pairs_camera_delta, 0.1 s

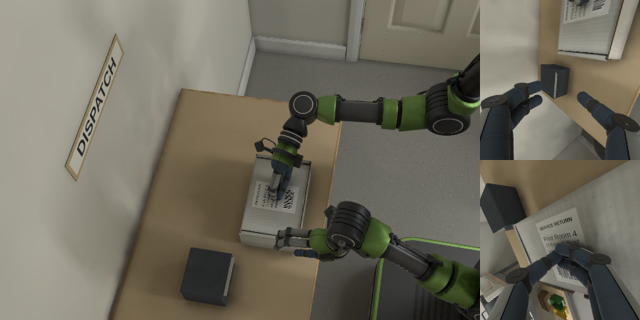R 91 88 1629, -18 85 50, 41 -40 82, 0, tips 0 -6 145, 12 2 144, -12 2 145. L 117 204 1463, -68 19 71, 70 44 56, 50, tips 0 34 145, 12 -33 146, -12 -33 147. Base. Camera 2437, -9 -47 -88

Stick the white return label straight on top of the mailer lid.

R: position x=-3 y=+25 z=-8 rotation rx=-0.2 ry=+0.2 rz=-0.1 thumb thumb_x=+0 thumb_y=+3 thumb_z=-1 index index_x=+0 index_y=+2 index_z=+1 middle middle_x=+0 middle_y=+1 middle_z=+1 | L: position x=+0 y=+0 z=+0 grip=+1 thumb thumb_x=+0 thumb_y=+1 thumb_z=+0 index index_x=+0 index_y=+0 index_z=+0 middle middle_x=+0 middle_y=+0 middle_z=+0 | base forward=+0 left=+0 turn_left=+0.0
